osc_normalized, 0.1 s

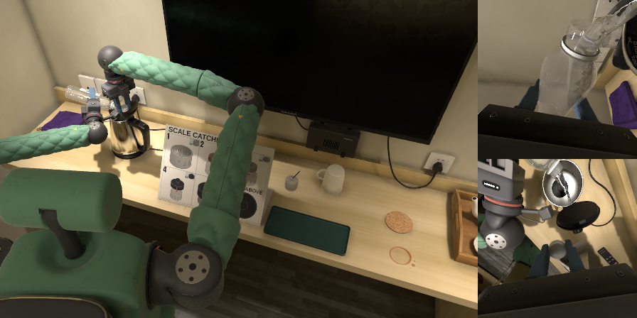R 795 105 299, 0 0 -100, 76 -65 0, 29. L 924 273 256, 94 31 12, 4 26 -97, 54. Base. Camera -382 -350 1205, 71 1 -70, 2 -100 0

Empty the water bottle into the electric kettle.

[0.000, 0.000, 0.000, 0.000, 0.000, 0.000, 1.00, -0.001, -0.006, 0.013, 0.052, -0.016, 0.000, 0.10, 0.000, 0.000, 0.000]
